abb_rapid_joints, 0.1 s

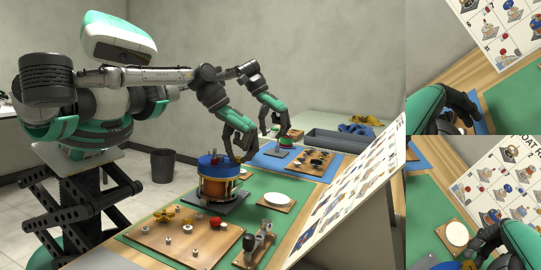R joints 136 30 -99 95 82 -64 49, 634 -11 116, 1 0 -100, 94 35 1, 16, tips 6 31 123, 25 64 125, 5 59 124, -10 42 56, -22 42 51. L joints 139 58 -101 103 77 -74 53, 637 234 132, 0 0 -100, -100 -9 0, 29, tips 15 -24 124, 24 -69 125, 6 -69 125, -10 -40 66, -22 -40 59. Torso joints 70. Base. Camera 923 -683 356, -49 83 -25, 85 52 5
T_ROB_R: MoveAbsJ [135.6,30.0,-99.3,95.0,82.1,-64.4,49.0], vmax, fine, tool0;
T_ROB_R: g_MoveTo 15.8;
T_ROB_R: Set_thumb [5.7,31.2,122.8];
T_ROB_R: Set_index [25.1,64.4,125.2];
T_ROB_R: Set_middle [4.9,59.4,124.0];
T_ROB_R: Set_ring [-9.8,42.4,55.7];
T_ROB_R: Set_little [-21.8,41.9,50.8];
T_ROB_L: MoveAbsJ [139.2,57.6,-100.9,103.4,77.3,-74.4,52.6], vmax, fine, tool0;
T_ROB_L: g_MoveTo 29.2;
T_ROB_L: Set_thumb [14.9,-24.5,124.2];
T_ROB_L: Set_index [23.7,-68.7,125.0];
T_ROB_L: Set_middle [6.5,-68.6,125.0];
T_ROB_L: Set_ring [-10.1,-40.2,66.3];
T_ROB_L: Set_little [-21.9,-39.5,59.2];
Set_torso [69.6];
Set_base [0.0,0.0,0.0];

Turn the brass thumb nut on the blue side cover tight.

T_ROB_R: MoveAbsJ [137.2,29.4,-98.1,93.8,83.8,-67.5,48.4], vmax, fine, tool0;
T_ROB_R: g_MoveTo 34.4;
T_ROB_R: Set_thumb [14.7,20.2,123.8];
T_ROB_R: Set_index [24.2,71.4,125.2];
T_ROB_R: Set_middle [5.9,72.4,124.0];
T_ROB_R: Set_ring [-9.8,41.4,59.7];
T_ROB_R: Set_little [-20.8,39.9,55.8];
T_ROB_L: MoveAbsJ [139.2,57.6,-100.9,103.5,77.3,-74.4,52.6], vmax, fine, tool0;
T_ROB_L: g_MoveTo 29.3;
T_ROB_L: Set_thumb [15.1,-23.9,124.9];
T_ROB_L: Set_index [23.7,-68.8,124.9];
T_ROB_L: Set_middle [6.0,-69.1,125.9];
T_ROB_L: Set_ring [-10.2,-40.2,66.4];
T_ROB_L: Set_little [-21.2,-39.5,58.4];
Set_base [0.0,0.1,0.0];
